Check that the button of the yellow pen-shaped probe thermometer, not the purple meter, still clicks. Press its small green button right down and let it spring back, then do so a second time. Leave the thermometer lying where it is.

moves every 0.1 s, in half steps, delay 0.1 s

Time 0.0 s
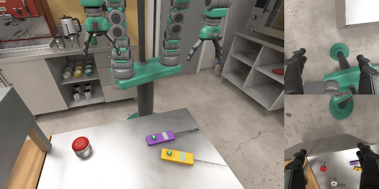C539 R453563406500600500600500509126t500425646i512574647m488574647e457485469 L574577417500600500400500491126t500575645i512426647m488426647e566495479

hold
R508502495
R518506485499498497500
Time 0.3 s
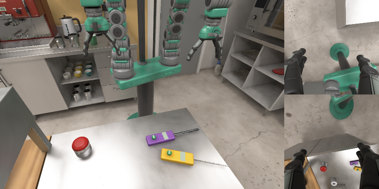C539 R453563406500600500600500509126t500425646i512574647m488574647e457485468 L574577417500600500400500491126t500575645i512426647m488426647e566495479

R533510469499496497500
R549514455500494496500
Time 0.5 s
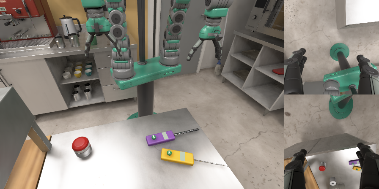C539 R455564404501600500600499510126t500425646i512574647m488574647e458485467 L574577417500600500400500491126t500575645i512426647m488426647e566495479

R562520444500492493500
R572524436498490492500
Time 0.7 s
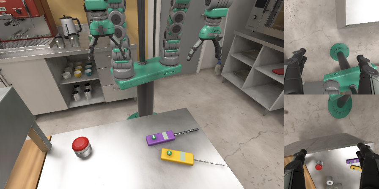C539 R463567397503600500599497513126t500425646i512574647m488574647e460486459 L574577417500600500400500491126t500575645i512426647m488426647e566495479

R576522432497490493500
R577524430495490492500
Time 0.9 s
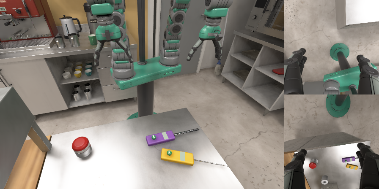C539 R469568392505600500599495516126t500425646i512574647m488574647e461487455 L574577417500600500400500491126t500575645i512426647m488426647e566495479

R576528429496490491500
R576528429496490491500
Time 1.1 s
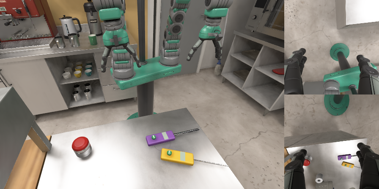C539 R478571384508600499598493520126t500425646i512574647m488574647e465489448 L574577417500600500400500491126t500575645i512426647m488426647e566495479

R576528429498492492500e535526430
R575528431496492491500e536528433
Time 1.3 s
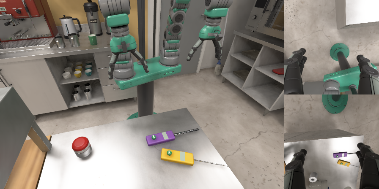C539 R486574377511599500597490523126t500425646i512574647m488574647e467492440 L574577417500600500400500491126t500575645i512426647m488426647e566495479

R575532431496490491500
R575532431496490491500
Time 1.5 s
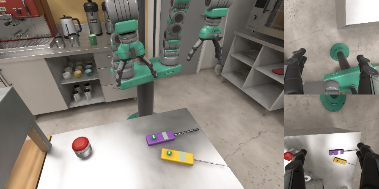C539 R494577369513599500596487526126t500425646i512574647m488574647e472495432 L574577417500600500400500491126t500575645i512426647m488426647e566495479

R575534431496490491500
R572536431496490491500
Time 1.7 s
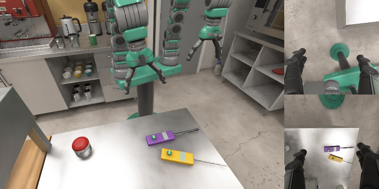C539 R504582360517599500594484531126t500425646i512574647m488574647e477501420 L574577417500600500400500491126t500575645i512426647m488426647e566495479

R572536431496490491500
R571540433498492492500
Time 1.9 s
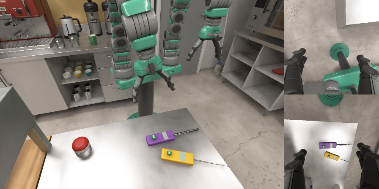C539 R510584355519598500592482534126t500425646i512574647m488574647e478503417 L574577417500600500400500491126t500575645i512426647m488426647e566495479

R570544435498492492500
R568546434496490491500
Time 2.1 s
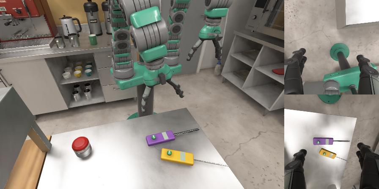C539 R517589348522598500591480536126t500425646i512574647m488574647e482509409 L574577417500600500400500491126t500575645i512426647m488426647e566495479

R567554435496490491500
R564554436495492492500
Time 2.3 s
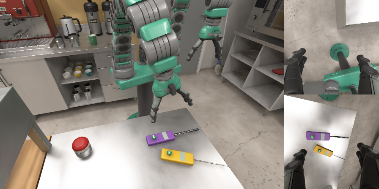C539 R525594341525597501589477540126t500425646i512574647m488574647e486515401 L574577417500600500400500491126t500575645i512426647m488426647e566495479

R556558445495492492500
R546550455495492492500
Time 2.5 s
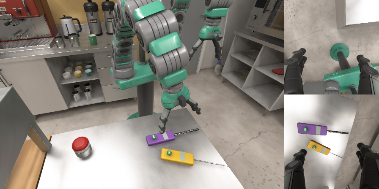C539 R532600334527596501587476543126t500425646i512574647m488574647e490522394 L574577417500600500400500491126t500575645i512426647m488426647e566495479

R530542469499494495500
R519528481498498496500
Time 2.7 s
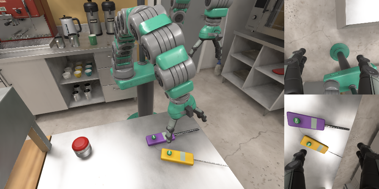C539 R537606330529596501585474546126t500425646i512574647m488574647e494530387 L574577417500600500400500491126t500575645i512426647m488426647e566495479

R509518489
R503508495499500497500
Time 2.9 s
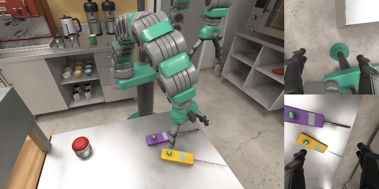C539 R538608329530595501584473546126t500425646i512574647m488574647e494532386 L574577417500600500400500491126t500575645i512426647m488426647e566495479

hold
hold
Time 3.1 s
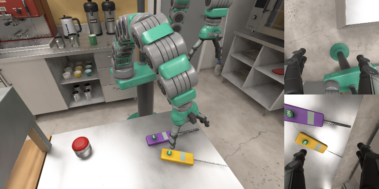C539 R538609328531595501584472546126t500425646i512574647m488574647e494532386 L574577417500600500400500491126t500575645i512426647m488426647e566495479

R500500500
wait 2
R500502500
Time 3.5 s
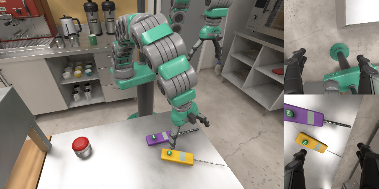C539 R538609328531595501584472546126t500425646i512574647m488574647e494532386 L574577417500600500400500491126t500575645i512426647m488426647e566495479

R499508502
R496514502
